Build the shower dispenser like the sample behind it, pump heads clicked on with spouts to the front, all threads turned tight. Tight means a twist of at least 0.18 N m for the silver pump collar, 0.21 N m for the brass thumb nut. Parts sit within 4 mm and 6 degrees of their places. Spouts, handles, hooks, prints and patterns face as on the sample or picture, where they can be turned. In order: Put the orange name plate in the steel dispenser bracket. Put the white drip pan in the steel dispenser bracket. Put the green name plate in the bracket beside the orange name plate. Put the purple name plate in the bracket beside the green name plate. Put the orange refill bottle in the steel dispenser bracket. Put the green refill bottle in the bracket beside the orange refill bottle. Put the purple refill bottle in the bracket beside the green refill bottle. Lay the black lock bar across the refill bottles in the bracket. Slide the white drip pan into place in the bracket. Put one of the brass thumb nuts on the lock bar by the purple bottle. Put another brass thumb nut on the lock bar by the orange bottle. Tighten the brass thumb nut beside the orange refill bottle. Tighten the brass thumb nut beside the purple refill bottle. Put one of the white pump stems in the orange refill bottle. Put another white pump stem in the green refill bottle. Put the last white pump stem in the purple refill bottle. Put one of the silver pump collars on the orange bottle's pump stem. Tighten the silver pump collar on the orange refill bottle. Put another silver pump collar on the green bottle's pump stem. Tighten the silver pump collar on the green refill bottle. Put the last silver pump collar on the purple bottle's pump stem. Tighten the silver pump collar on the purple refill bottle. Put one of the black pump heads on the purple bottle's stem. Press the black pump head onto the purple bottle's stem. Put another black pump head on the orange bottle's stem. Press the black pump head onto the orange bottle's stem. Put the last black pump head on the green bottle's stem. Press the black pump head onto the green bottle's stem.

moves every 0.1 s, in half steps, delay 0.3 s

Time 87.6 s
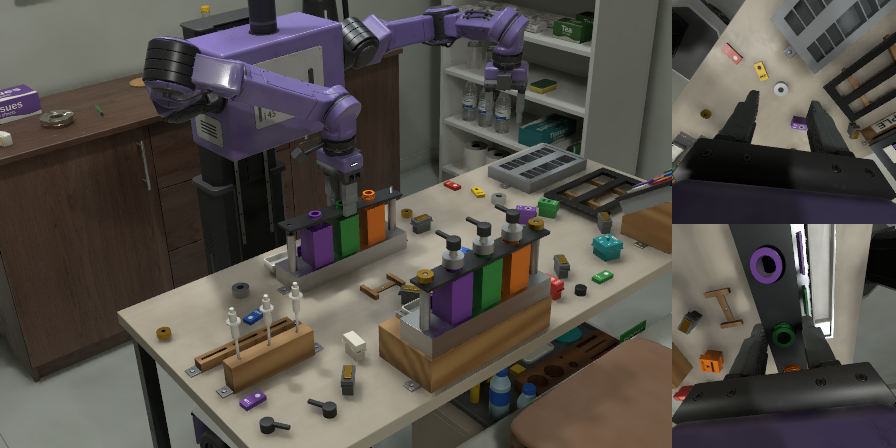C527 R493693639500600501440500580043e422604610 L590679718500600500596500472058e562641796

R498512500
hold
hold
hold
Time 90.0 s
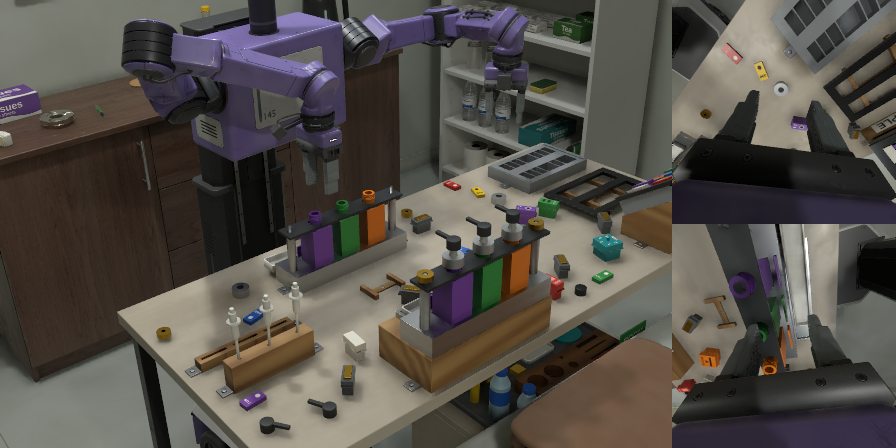C527 R481683646500600496440503580056e413597613 L590679718500600500596500472058e562641796

R489616506e567542477
R495604503e564544481
R498584502e551540485
R498552502e532528491
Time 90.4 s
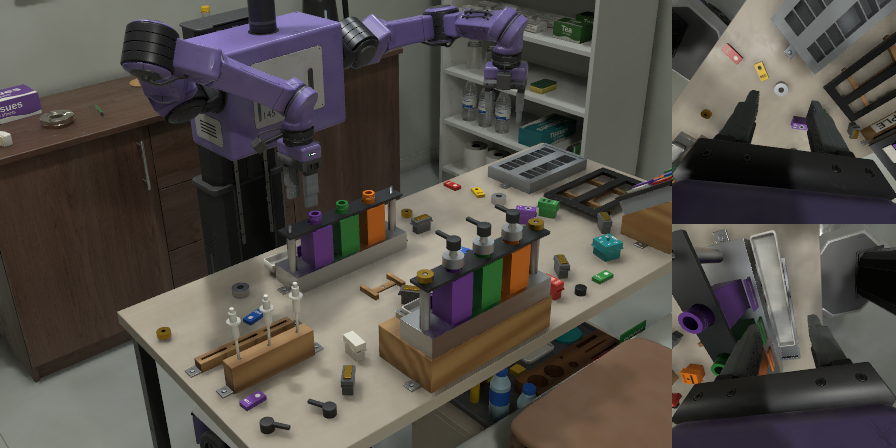C527 R472696652500600493440505580056e413597613 L590679718500600500596500472058e562641796

R500526500
hold
hold
hold
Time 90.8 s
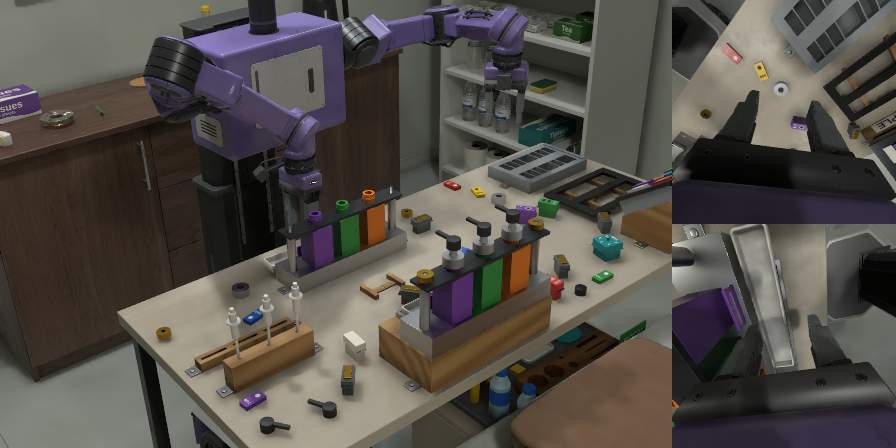C527 R471710652499600493440505580056e423604610 L590679718500600500596500472058e562641796

R500498500500500500464
hold
hold
hold
R500502500
